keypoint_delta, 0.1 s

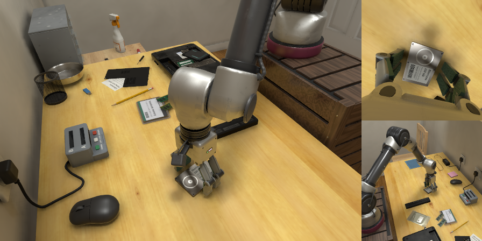R 13 499 389, 1 100 0, -67 0 74, 89. Camera 515, -3 64 77, 100 5 0

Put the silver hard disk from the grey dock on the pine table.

R500505500
